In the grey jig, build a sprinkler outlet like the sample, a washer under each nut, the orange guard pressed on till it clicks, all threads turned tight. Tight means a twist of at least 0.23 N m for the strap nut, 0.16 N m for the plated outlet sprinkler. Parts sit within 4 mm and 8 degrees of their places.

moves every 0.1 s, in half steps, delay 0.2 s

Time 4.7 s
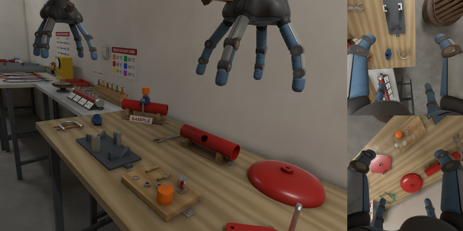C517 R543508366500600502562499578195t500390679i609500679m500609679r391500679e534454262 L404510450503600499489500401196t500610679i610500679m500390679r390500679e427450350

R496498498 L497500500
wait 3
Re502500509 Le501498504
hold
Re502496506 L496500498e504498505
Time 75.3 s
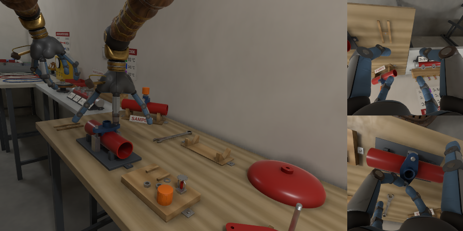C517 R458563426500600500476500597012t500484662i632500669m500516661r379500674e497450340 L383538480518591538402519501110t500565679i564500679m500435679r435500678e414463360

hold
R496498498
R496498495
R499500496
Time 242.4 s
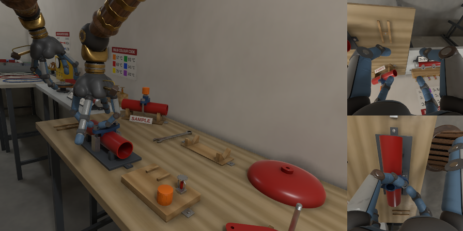C517 R444565413500600500400500497013t500484662i641500662m500517662r355500659e501432352 L383538480518591538402519501110t500565679i564500679m500435679r435500678e414463360

R496500498500598500500t500504498i498500501r505500504
R497500500502602499500i492500506m499493496r505500503e493550460
R497500500502604499500t500505497r504500503
R498500501502606499500i492500505m498492495r505500503e486554458
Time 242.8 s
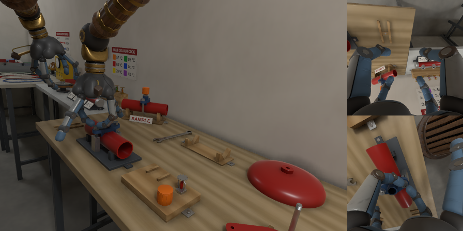C517 R444565413500600499412500547011t500485662i638500664m501515662r363500665e501439346 L383538480518591538402519501110t500565679i564500679m500435679r435500678e414463360

R498500501500608500500t500506496i494500504r507500504
R498500501500606500500t500507495i494500504m499491494r506500504e475554461
R500500500500574497500i493500504m499490494r508500504
R499500498500528497500t500508494i495500503r508500504
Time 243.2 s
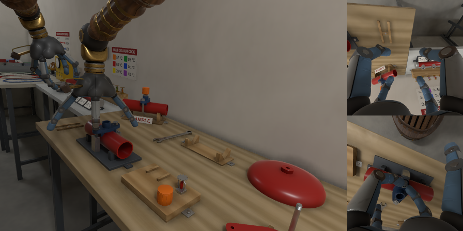C517 R444565413500600500475500597011t500485663i629500670m501515662r370500670e498452336 L383538480518591538402519501110t500565679i564500679m500435679r435500678e414463360

R499500498500504500500
Ri496500502r506500503
Rt500507494i497500501m498491494
Rt500503498i499500500m499496498r501500500
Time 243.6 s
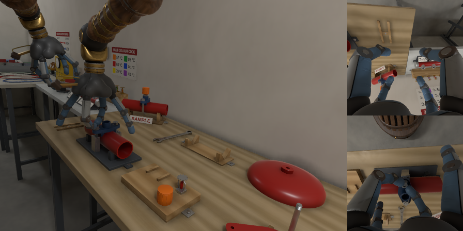C517 R444565414500600499508501600010t500485663i623500674m501515662r379500674e495456332 L383538480518591538402519501110t500565679i564500679m500435679r435500678e414463360

Rt500499500i503500499m500501500r497500498
R499500498500468500500
R498500497500422500500t500498500m500502500e518460534
R498500497500398500500t500497500m500503500r499500500
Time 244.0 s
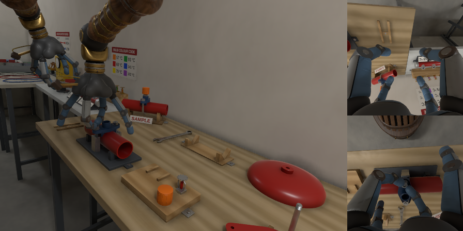C517 R444565414500600499508501600011t500485663i621500675m501515662r381500675e496456332 L383538480518591538402519501110t500565679i564500679m500435679r435500678e414463360

R500500497500394500500t500496500m500504500e518444547
R500498497500394500500m500504500
R499496498498394501500t500498500i507500495r492500496e508444547
R498498497498396501500i512500492m500501501r485500491
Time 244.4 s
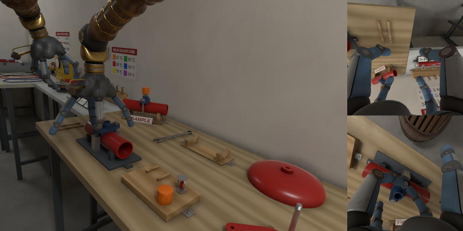C517 R444565413501600500441500581017t500481663i623500674m500518662r379500674e500446340 L384538480518591538402519501110t500565679i564500679m500435679r435500678e414463360

R500498497498400501500t500499500i513500491m500501501r484500489e501452544
R500498497500426500500i515500489r485500489
R500498500500464500500i511500491r489500492
Ri508500493
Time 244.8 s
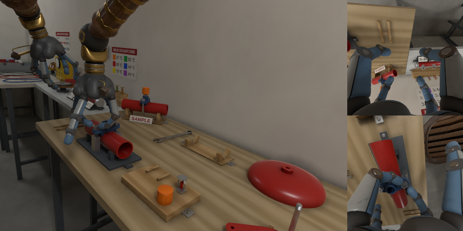C517 R444565413500600500401500513022t500479663i633500668m501521662r366500667e501434350 L383538480518591538402519501110t500565679i564500679m500435679r435500678e414463360

Rr498500498
Rr499500499
R499498498500500500500i501500499r497500497
hold
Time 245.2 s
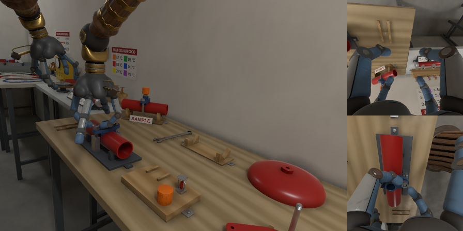C517 R444565413500600500400500497023t500479663i645500658m500521663r356500659e501432352 L383538480518591538402519501110t500565679i564500679m500435679r435500678e414463360

Rt500501500r497500497
Rt500505500m500495500
hold
R498498497t500505500m500495500r497500497
Rt500501499m500499499r497500497
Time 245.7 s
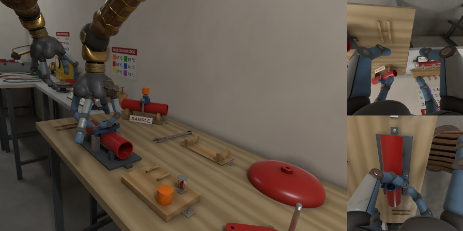C517 R445565413500600499400500497018t500482663i646500657m500519663r357500660e501432352 L383538480518591538402519501110t500565679i564500679m500435679r435500678e414463360

Rt500503498i498500502m500496497r498500498
Ri495500504r501500500
R499500498500528500500t500503498i494500505m500495497r502500502
R497500500500570500500t500504498i492500506m500494496r504500503e499532473
R497500500502596499500i492500506m499494496r504500503
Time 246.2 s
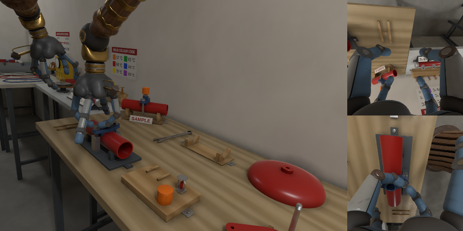C517 R444565413500600499400500497013t500484662i644500659m500517662r359500662e501432352 L383538480518591538402519501110t500565679i564500679m500435679r435500678e414463360

R497500500502602499500t500504497i492500506m498493495r505500504e494550459
R497500500500604500500t500505496i492500505m498491494r503500502
R497500500500606500500t500506496i492500505r502500501e486554458
R498500501500606497500t500507495i492500505m499490494
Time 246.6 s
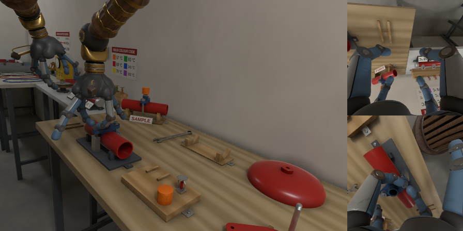C517 R444565413500600500419500558013t500484663i634500666m501517662r368500669e501441344 L383538480518591538402519501110t500565679i564500679m500435679r435500678e414463360

R498500501500606497500i493500504m500490493r503500502e479556459
R500500500502586499500t500508494i492500504m499489493r505500503
R500500500500544500500i492500504r505500503
hold
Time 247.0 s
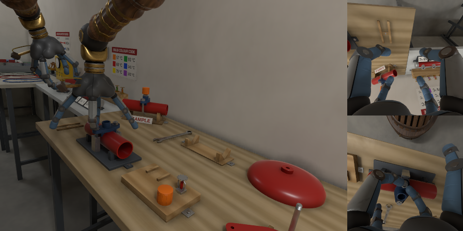C517 R444565414500600499488501599013t500484663i625500672m500516662r370500670e497453334 L383538480518591538402519501110t500565679i564500679m500435679r435500678e414463360

Ri496500502r503500502
hold
Rt500505496i499500500m500494496r501500501
R499500498502500499500t500501500i501500499m500499500r499500499
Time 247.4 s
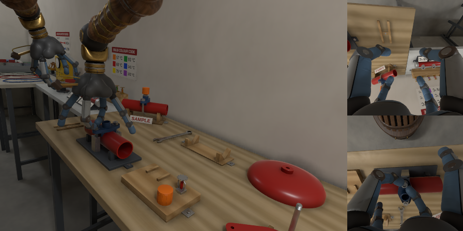C517 R444565414500600499508501600013t500484663i617500676m500516662r376500674e495457332 L383538480518591538402519501110t500565679i564500679m500435679r435500678e414463360

R499500498502480499500t500499500m500501500
R500500497500434500500t500498500m500502500e516462531
R500502497498402501500t500497500i501500500m500503500
R499500498498394501500t500495500i506500498m500504500r495500497e519442548
R496498498500394500500t500497500i516500491r488500492
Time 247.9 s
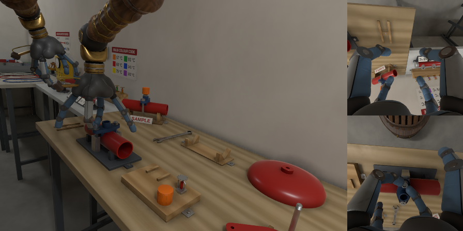C517 R444565413501600500485500599014t500483663i618500675m500517662r375500673e497453335 L384538480518591538402519501110t500565679i564500679m500435679r435500678e414463360

R499496498500394500500i520500488m500502501r486500490e511444547
R500496497498396501500i518500488r487500490
R500496497498398501500i511500492m500501501r490500492e501450544
R500498497498416501500t500500499i507500494
